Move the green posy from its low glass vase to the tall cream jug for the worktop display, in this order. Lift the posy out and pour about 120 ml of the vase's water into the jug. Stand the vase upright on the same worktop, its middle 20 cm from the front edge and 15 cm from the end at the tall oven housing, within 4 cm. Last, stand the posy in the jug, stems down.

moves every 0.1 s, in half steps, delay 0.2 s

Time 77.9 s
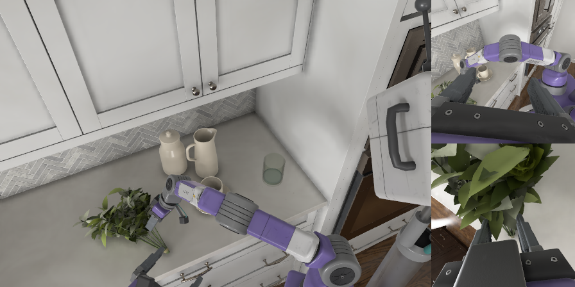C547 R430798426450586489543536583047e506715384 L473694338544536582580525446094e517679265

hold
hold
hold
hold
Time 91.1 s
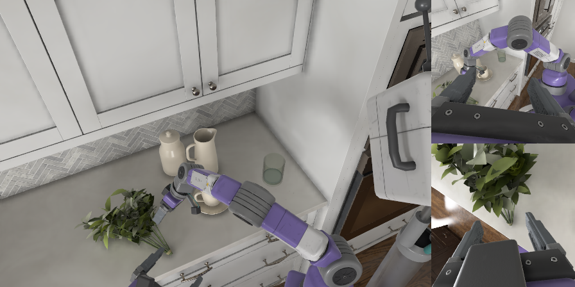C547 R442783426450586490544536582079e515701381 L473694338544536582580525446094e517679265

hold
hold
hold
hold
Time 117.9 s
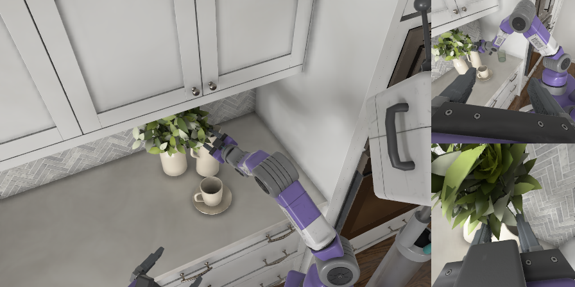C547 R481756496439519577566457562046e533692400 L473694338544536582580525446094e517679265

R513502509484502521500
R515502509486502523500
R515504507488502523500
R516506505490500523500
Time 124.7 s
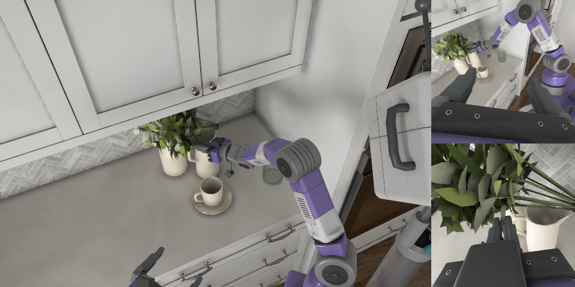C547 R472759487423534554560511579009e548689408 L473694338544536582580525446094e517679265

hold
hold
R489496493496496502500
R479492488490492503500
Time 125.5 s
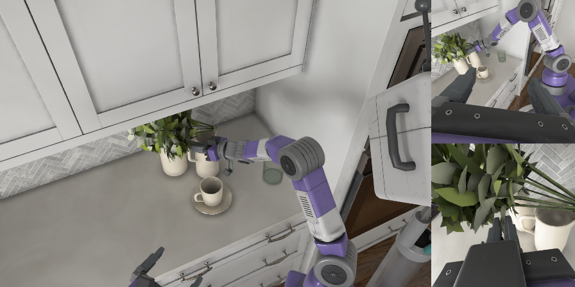C547 R468757484419538545554518582009e550689410 L473694338544536582580525446094e517679265

R486494505484494503500
R489496507484496503500
R493494508482498503500
R497494508482500505500
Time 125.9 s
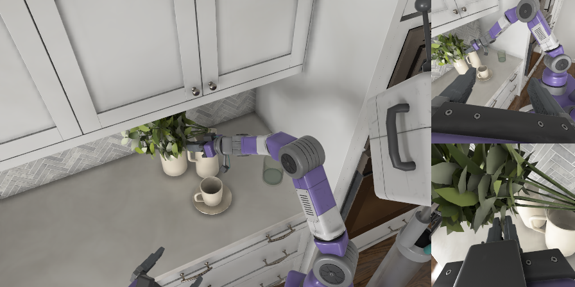C547 R464756484417542536550529582009e550691412 L473694338544536582580525446094e517679265

R499494508483500507500
R503494510483500509500
R505492510483500509500
R507494509485500509500
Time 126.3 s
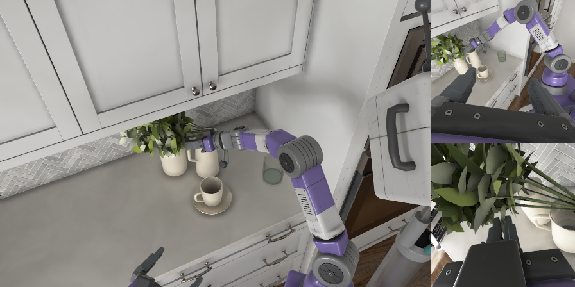C547 R464755486415544530548541578009e549693414 L473694338544536582580525446094e517679265

R510492507487500509500
R510494507489500509500
R506496504
hold
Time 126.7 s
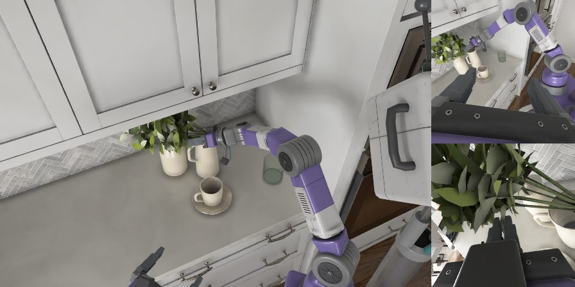C547 R465753488413542525545552573009e550694416 L473694338544536582580525446094e517679265

hold
hold
R506496502496502506500
R510494505491502509500
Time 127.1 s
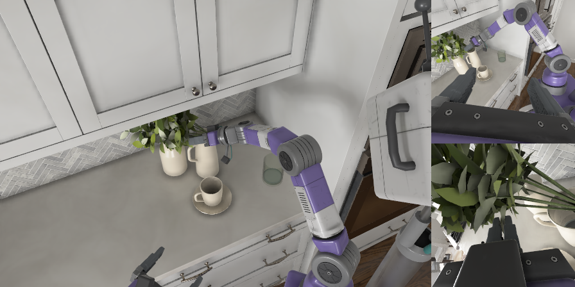C547 R466753488412541524545553572009e550694416 L473694338544536582580525446094e517679265

R513492507489502511500
R513492509487502511500
R511492509487502511500
R509494509487504511500
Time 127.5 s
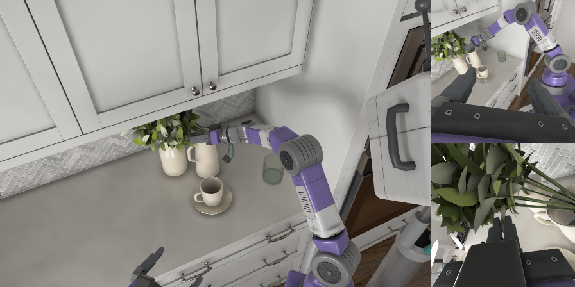C547 R468752489410537523542561567009e551695418 L473694338544536582580525446094e517679265

R507494509489504513500
R507494511489504513500
R509496511489502513500
R511498509489502513500
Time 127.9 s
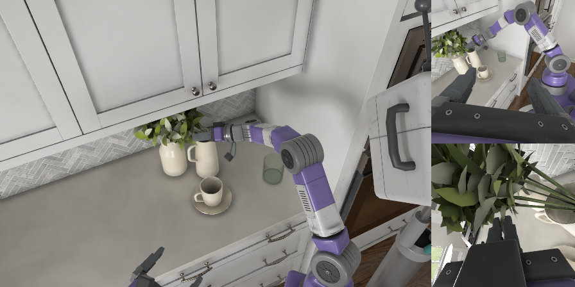C547 R470751491408531522538570560009e552696419 L473694338544536582580525446094e517679265

R513502507491502515500
R514502505493502515500
R514506503495502516500
R514506503495504516500
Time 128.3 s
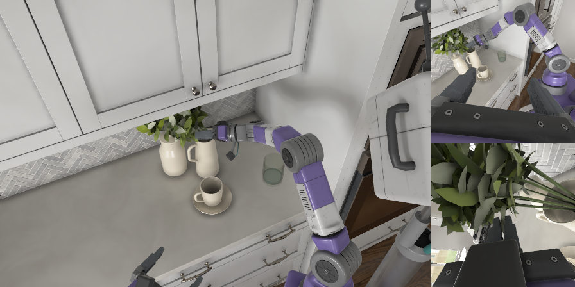C547 R472751493405524521532578554009e553698422 L473694338544536582580525446094e517679265

R514508503497504516500
R514508501497504516500
R512508501497504516500
R512506503499504512500
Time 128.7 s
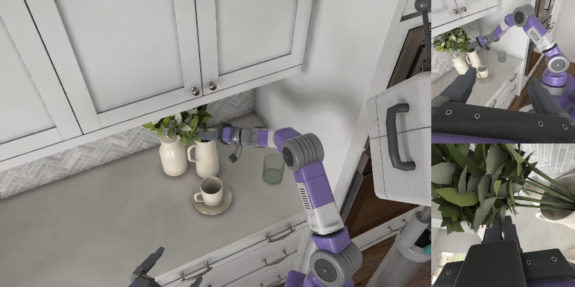C547 R475752494404514523524583550009e554700424 L473694338544536582580525446094e517679265

R506502500
R502500500500500502500
R500498500500500502500
R500500500
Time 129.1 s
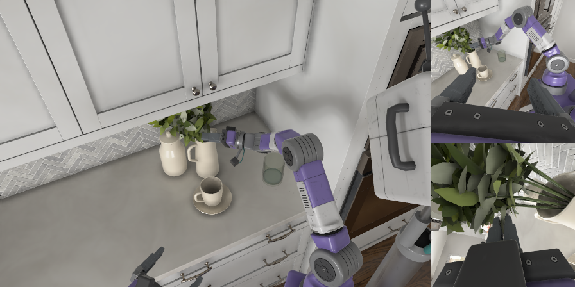C547 R477753494403507525519585549009e554702425 L473694338544536582580525446094e517679265

hold
hold
R504504498502502506500
R508508499501504512500
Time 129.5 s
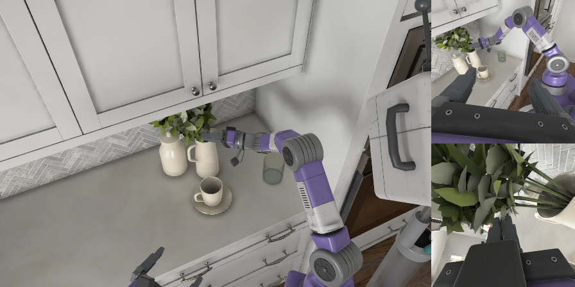C547 R477753494403507525518586548009e554702425 L473694338544536582580525446094e517679265

R512512499501506514500
R512510501501506516500
R510512499503506516500
R508512499503506516500
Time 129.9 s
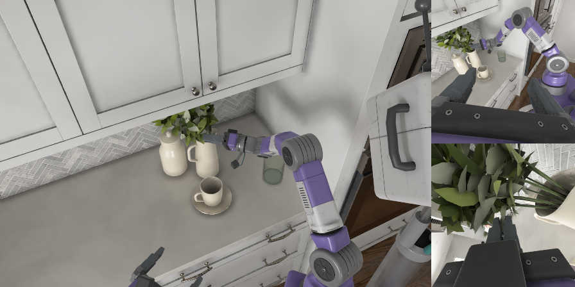C547 R479755494404499528513587548009e554704427 L473694338544536582580525446094e517679265

R508514499503504516500
R510516499503502514500
R508522499503500512500
R504526498501500510500
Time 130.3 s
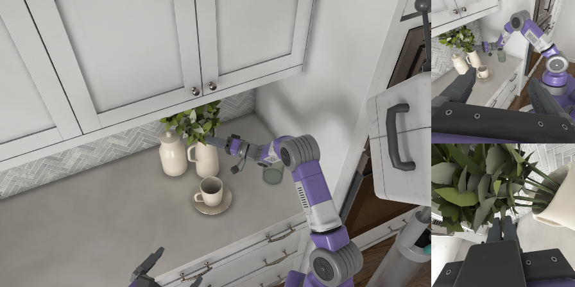C547 R481758494406487531504587549009e553709431 L473694338544536582580525446094e517679265

R502526498499500508500
R500524498500500506500
R500516500
hold
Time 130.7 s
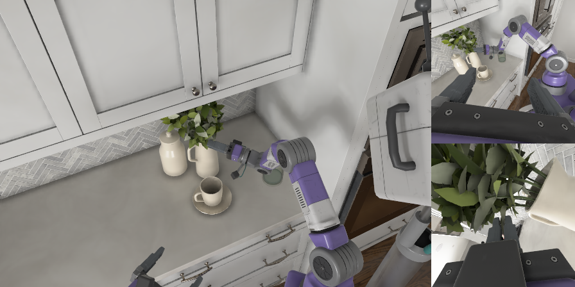C547 R482763493407481532499587549009e552715434 L473694338544536582580525446094e517679265

hold
hold
R500508500
R500512500498500498517
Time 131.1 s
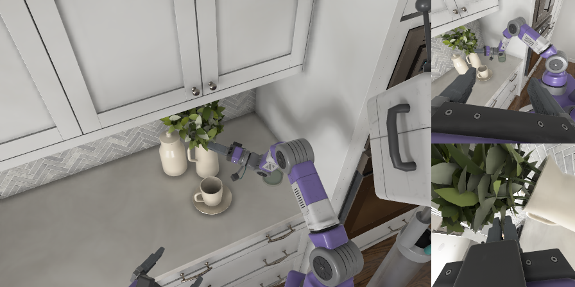C547 R482764493407479531497586550009e552716434 L473694338544536582580525446094e517679265

hold
hold
hold
R502498500
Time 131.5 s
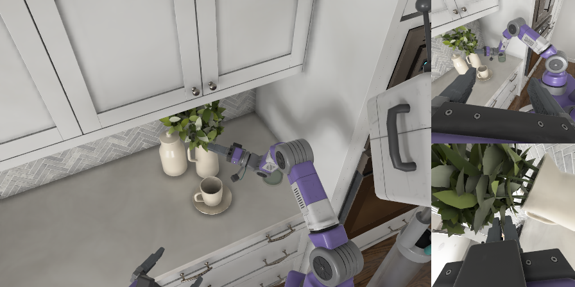C547 R482766493407479531498587550023e551717435 L473694338544536582580525446094e517679265

R514500495
R529502490
R537504487
R541504485
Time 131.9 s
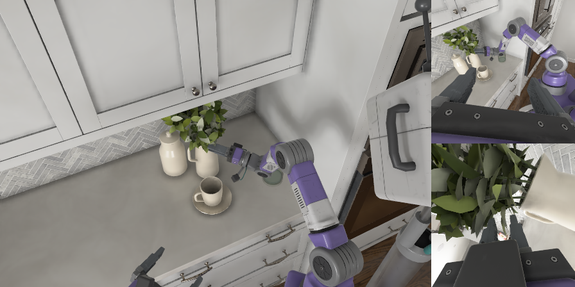C547 R484766493407480532498587550026e553716435 L473694338544536582580525446094e517679265

R544502481500500498500
R540500473500500494517
R527492460503500486500
R514482449508502477533
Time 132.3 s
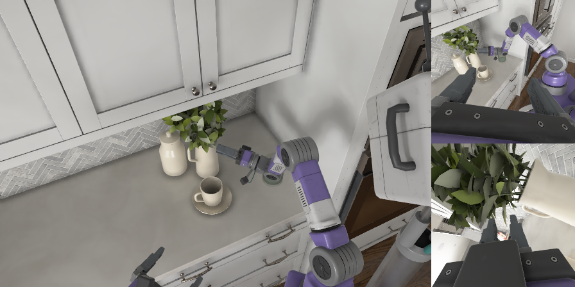C547 R493767489407481532499587549026e557712434 L473694338544536582580525446094e517679265

R503476442508502471500
R501476442508502469532
R501476442508502469500
R500476444508502469518
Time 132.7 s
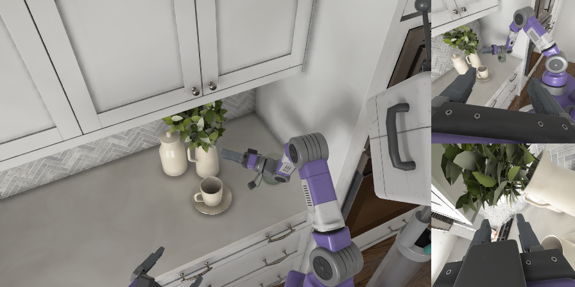C547 R496763478406496533515583554063e561697424 L473694338544536582580525446094e517679265

R500476444508502471500
R502478448508502473507
R501482460506500478500
R500488472503500484500
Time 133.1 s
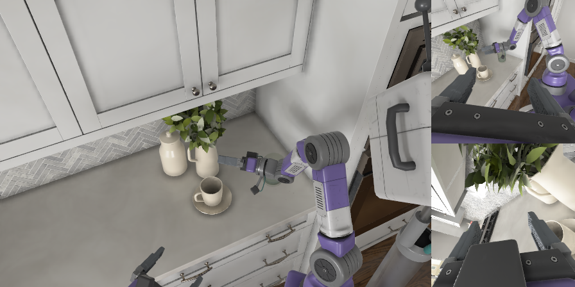C547 R496758466408515535534574558093e571685410 L473694338544536582580525446094e517679265

R499496486
hold
R500500502500500500500
hold
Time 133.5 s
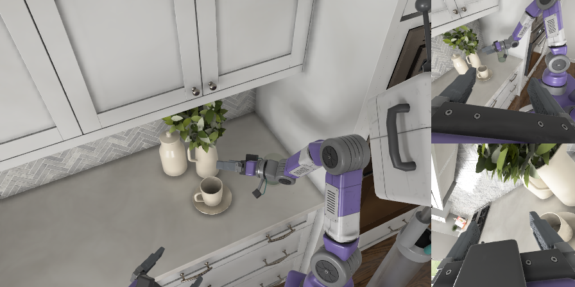C547 R496756461409523536541569560094e575682405 L473694338544536582580525446094e517679265

hold
hold
hold
hold
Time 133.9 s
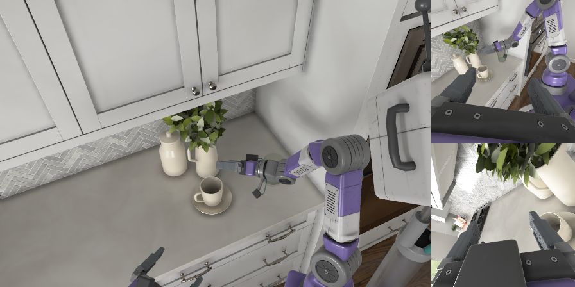C547 R496756461409523536541569560094e575682405 L473694338544536582580525446094e517679265

hold
hold
hold
hold
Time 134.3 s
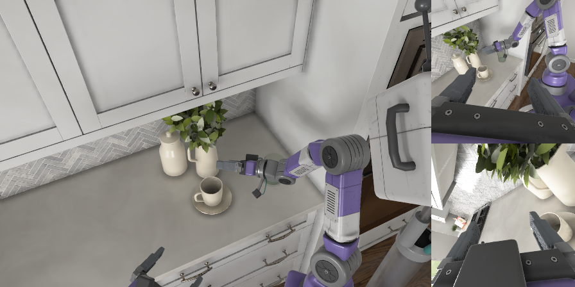C547 R496756461409523536541569560094e575682405 L473694338544536582580525446094e517679265

hold
hold
hold
hold
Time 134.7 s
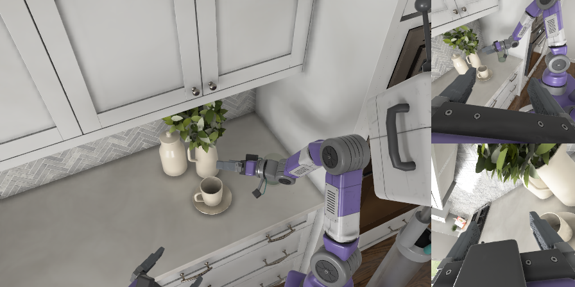C547 R496756461409523536541569560094e575682405 L473694338544536582580525446094e517679265

hold
hold
hold
hold
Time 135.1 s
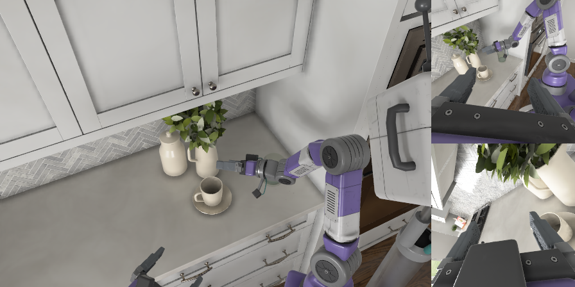C547 R496756461409523536541569560094e575682405 L473694338544536582580525446094e517679265

done
